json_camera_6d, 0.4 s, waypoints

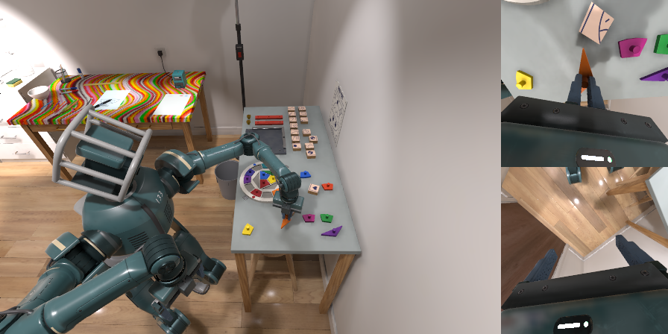R -166 321 663, 4 71 70, 53 -61 59, 110. L 148 200 1063, 4 70 71, 94 22 -27, 12. Base. Camera 967, -4 -71 -70
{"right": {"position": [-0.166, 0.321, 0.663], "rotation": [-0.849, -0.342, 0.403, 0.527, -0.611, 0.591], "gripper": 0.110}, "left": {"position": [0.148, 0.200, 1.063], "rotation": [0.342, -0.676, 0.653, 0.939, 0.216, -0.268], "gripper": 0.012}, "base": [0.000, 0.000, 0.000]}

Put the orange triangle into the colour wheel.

{"right": {"position": [-0.166, 0.320, 0.663], "rotation": [-0.849, -0.342, 0.403, 0.527, -0.611, 0.591], "gripper": 0.110}, "left": {"position": [0.122, 0.109, 1.155], "rotation": [0.725, -0.517, 0.456, 0.689, 0.543, -0.481], "gripper": 0.000}, "base": [0.000, 0.000, 0.000]}
